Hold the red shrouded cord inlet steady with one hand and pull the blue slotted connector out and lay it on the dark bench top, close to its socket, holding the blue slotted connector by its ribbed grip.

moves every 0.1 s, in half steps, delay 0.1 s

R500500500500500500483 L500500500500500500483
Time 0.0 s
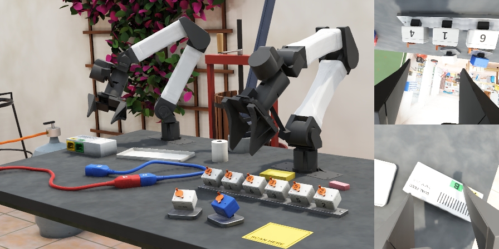C511 R430584737461572443409461512075 L529588613434565463550502414075

R504500486502494499500 L496496502
R510500463501486497500 L487492505499502498500
R519498429504470495500 L473484510501504497500
R526494396508456494500 L458478515500506496500
R527484372511448494500 L447468519498506496500
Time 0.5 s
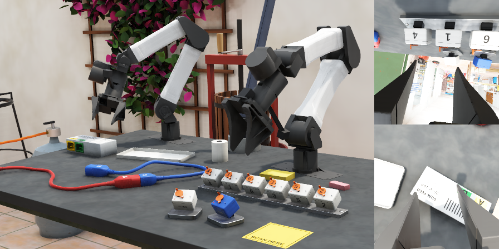C511 R434585728472574439407464499058 L526588615434567466547502412058

R528476361512444496500 L440466523498506496500
R528476353512444496500 L438472524498504496500
R530478352513442495500 L434480521498502496500
R532484352513442495500 L432486521496502497500
R535492352515440494500 L426488519496502500500
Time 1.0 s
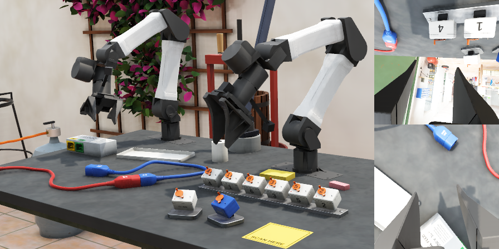C511 R441580699500577437414468461058 L516586622434570472539500408058

R538500358516438496500 L422488519494502501500
R542510367519436497500 L417488519493502504500
R546518378519436497500 L416490520493502504500
R553524386519436497500 L414492521494504506500
R554530401519440497500 L416496520494504506500
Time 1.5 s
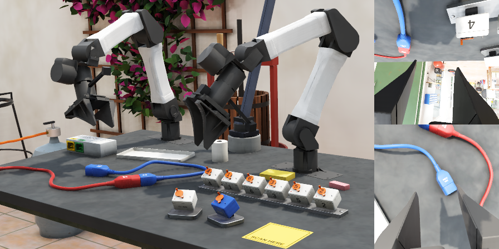C511 R446580669522581445434471431058 L503588628436573476532497405058

R551536414518444495500 L413500519492504506500
R550542428520448494500 L413504519492506506500
R549548438520452494500 L413508519492506506500
R546554451519454492500 L412512517493508508500
R544558463520458491500 L411514516493508508500
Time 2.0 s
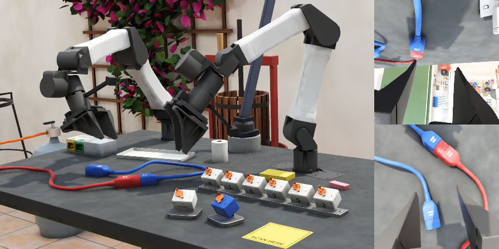C511 R451584650535583457458473413058 L491592633436574478526494404058

R540560477519462492500 L414514514493508508500
R536558487519468492500 L422514510
R535554497517476493500 L433508506494506510500
R530550502 L446504501
R526542506
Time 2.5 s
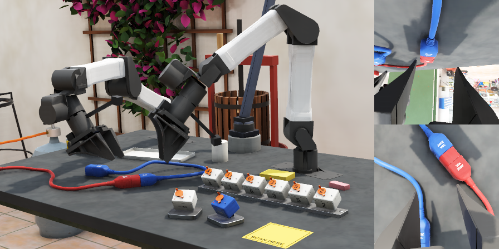C511 R455592643541585467473477407058 L481598636435573480522493403058

L467490497
R517524516514496492500
hold
L478488498
hold
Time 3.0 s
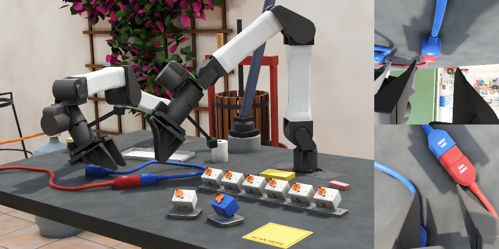C511 R455593639540584464475472407058 L479598636434572480522493403058

hold
R520502528515498494500 L476502502498502505500
R513470511502500504500 L464516510503504505500
R514444506493500508500 L459536508504504507500
R515418503485500515500 L462554505505506504500
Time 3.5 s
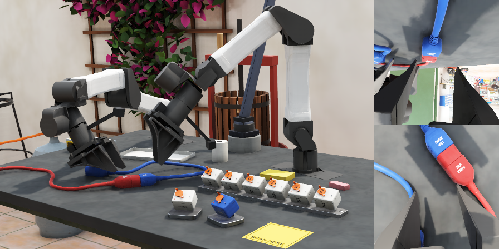C511 R456598640541585467475475406058 L478600636434572480522493403058

R514404497478500518500 L465556498
R512416493477500517500 L470550495503504505496
R511450494484502513500 L479542495
R506476494490502510500 L486532496
R502490495 L489520497
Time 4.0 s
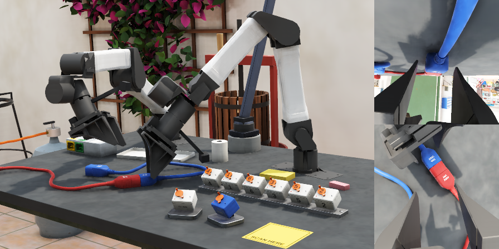C511 R459587641537584460477467409058 L473608636433572482520495402054

hold
L496512497498502501500
hold
L501514497499502498494
L501520497
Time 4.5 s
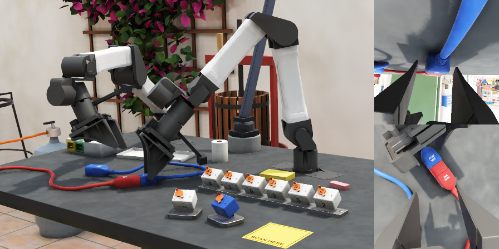C511 R458588640536584459477465409058 L472608636431570482520495402048

L496526497500502496494
L494530497
L493528495
L491518496
L488510495499502503460
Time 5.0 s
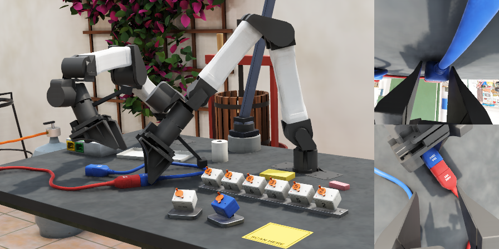C511 R458588640536584459477465409058 L472611636433572482520495402042

L488510495499502503460
L495514496499502498490
L495514496499500498490
L495514496499500498490
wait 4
R502482504498500501500 L506504499501508497500
R503486510499500498500 L515494503501516497500
R503488510498500496500 L513490507500528500500
R504490512 L511486512499538503500
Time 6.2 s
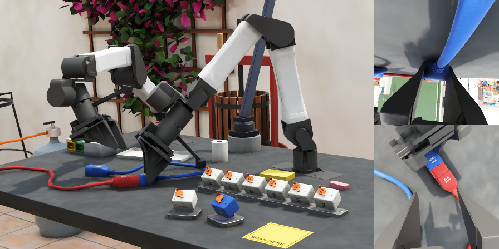C511 R458588641536584459477465409058 L471610636431571484518496402033

R505492513495498496500 L516490517500546500500
R506488511494498497500 L517494523499552498500
R504486512494498497500 L509492525500556500500
R503488510 L503492528500558500500
R500492509492498498500 L503500530502556499500
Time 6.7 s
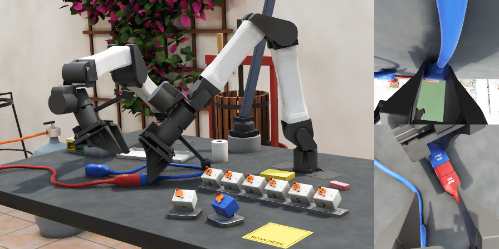C511 R459592644538585463476470407058 L473610637430571498497495400033

R500494509492498498500 L505508531503552496500
R499492507492498498500 L504512529503544496500
R499488503 L504514525503536496500
hold
hold
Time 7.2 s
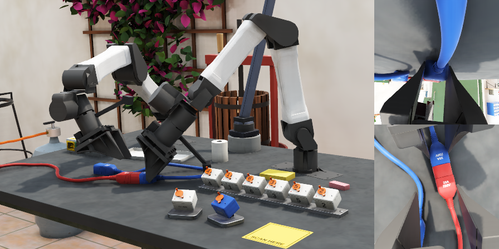C511 R460596646540585465476473407058 L473610639431571513476494403033

hold
hold
hold
R500470500
hold
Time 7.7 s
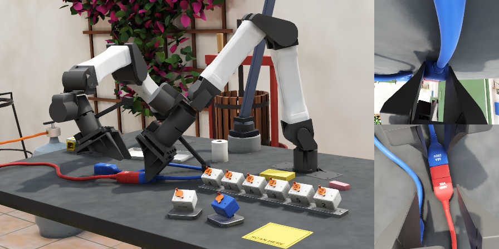C511 R460596645540584464476472407058 L473610640431571515473494404033

R499476498491498500495
R501496486493498499500
R502520474496496500500
R503530467496494500500
R502538465
R505548479
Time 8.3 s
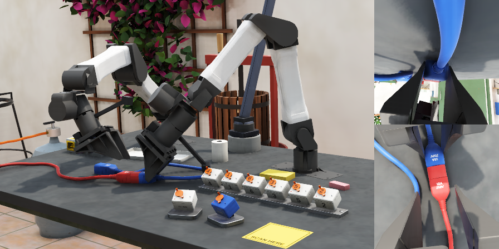C511 R459597642539584461477468408053 L473610640431571515473494404033

R510544490
R510532493
R507522492
hold
R507520496499496498500
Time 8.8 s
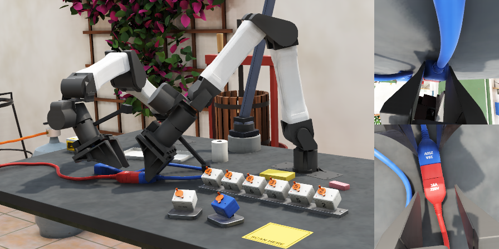C511 R460601641539584463478470407053 L473610640431571515473494404033

hold
hold
R513530502
R514540506503496496500
R518548508
R518544508503496496496
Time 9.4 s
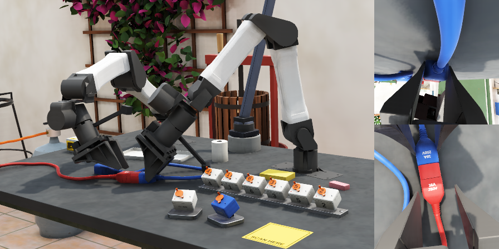C511 R460604641540584463478470407053 L473610640431571515473494404033

R513534502
R510524497497496499493
R509518495
R508518498
R509518500
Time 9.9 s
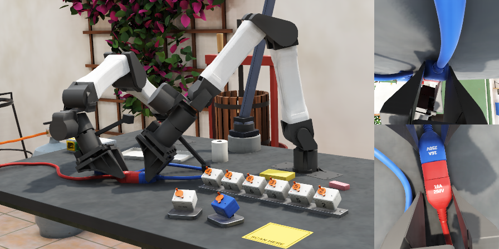C511 R461608642540584464478471407044 L473610640431571515473494404033

hold
hold
R510516502501498497460
R511516503501498497460
R511518503501498497465
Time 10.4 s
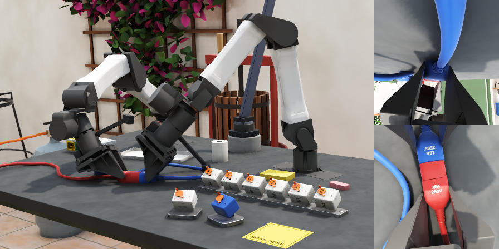C511 R460608641540584463478470407035 L473610640431571515473494404033

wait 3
R462572534521506518500 L572544498504498469500
R410626566540514537500 L638574488503488442500
R366668601559520555500 L711604487503482412500
R332698628571524569500 L780628489504478384500
R309704636573528574500 L823636494505476368500
R289702640574530579500 L850640497506474354500
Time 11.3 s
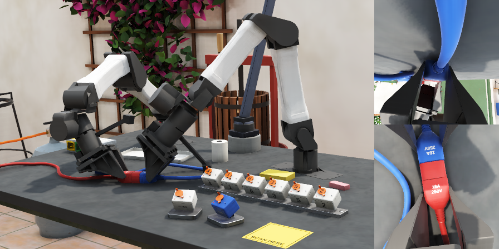C511 R460610642540585465478472407035 L475611639432572514473494404033

R283700638572532580500 L857638498506474354500
R292696633571530578500 L843628497507476360500
R332684619564524565500 L771610494506482392500
R380664598557516551500 L680586493505488429500
R427618566539508531500 L591550497503496467500
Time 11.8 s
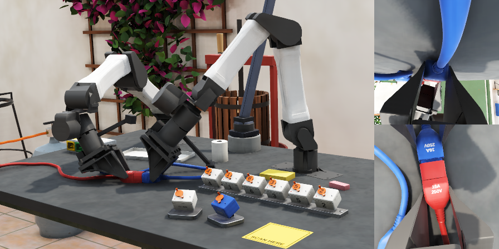C511 R460610643539585465478472407035 L479611639434574514474495404033

R467570536521500514500 L506518503499502498500
R485534515510498506500 L480514513499508507500
R498510496499496503500 L479516511
R499506494499496503500 L488518507499506503500
R497508495 L498518505
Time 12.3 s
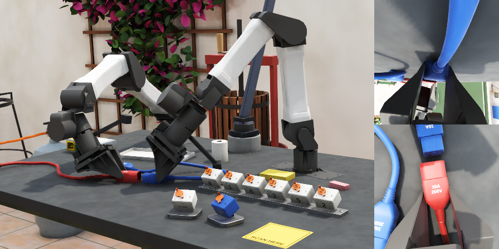C511 R459609643540584465477472407035 L479610639432572515474495404033

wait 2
R496514500503500501500
R498514501502500499500 L506514503499504498500
R500510504499498498500 L509504500497504504500
R500506504498498496500 L512498498498504505500
R500502504496498497500 L519498497497504506500
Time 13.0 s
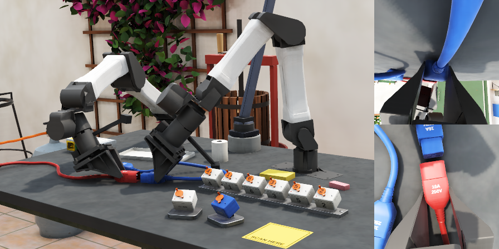C511 R458608642539584463478470407035 L479610638431571515474495404033

R497496504495498498500 L523498497
R499492503 L521498498499504503500
R499492503496500500500 L519498497499504503500
L512498498
hold
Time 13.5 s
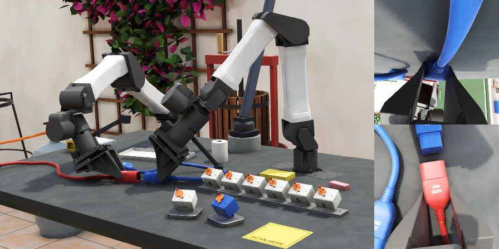C511 R458608642541583462478469408035 L481610638430569515473493404033

R498494501496500502500
hold
hold
R501496502498500501510 L503500501500502500511
R501498502500500500519 L500502500500500500521
hold
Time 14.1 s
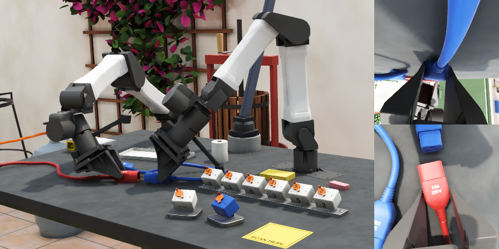C511 R458608643541583462478469408053 L481610638430569515473493404045

hold
hold
R497490499500500500504 L499498498500500500504
R496466500496500502500 L499478498499500503500
R492440502496500502500 L502454495500502504500
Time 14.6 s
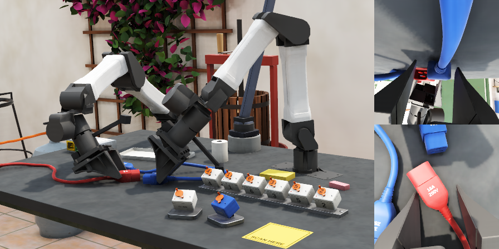C511 R458608643541583462478469408058 L481610638430569515473493404058

R491412505494500501500 L506428494
R490388510 L511404492498502505500
R494380528496500500500 L513386491
R500380547499500498500 L521386493
R508392557 L529404496
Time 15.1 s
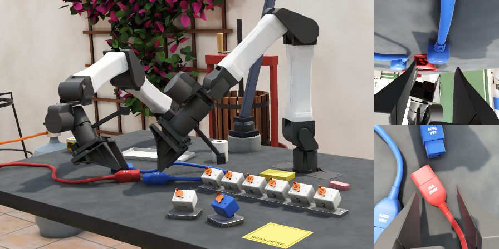C511 R458599644541583462477469408058 L482598636427567514474491404058

R510410558 L534428500
R513440550501498497500 L533456503
hold
hold
hold
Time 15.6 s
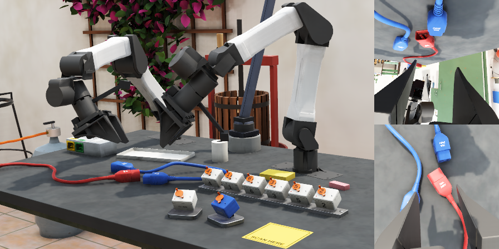C511 R458587651541583462477469408058 L485587636428568514473492404058

hold
R502486508
hold
hold
hold
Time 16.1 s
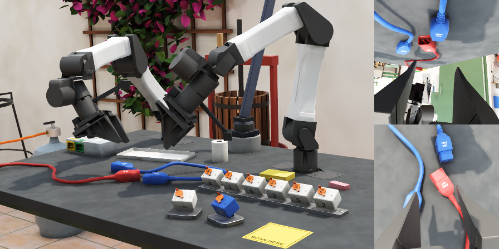C511 R459587652541583463477470407058 L486588636429569515473493404058

hold
hold
hold
hold
hold
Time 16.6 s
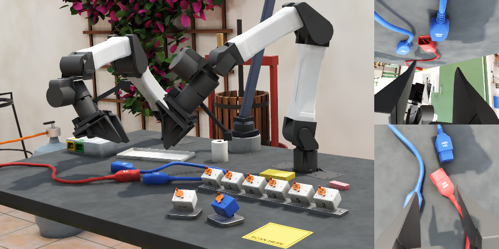C511 R459587652541583463477470407058 L486588636429569515473493404058

done
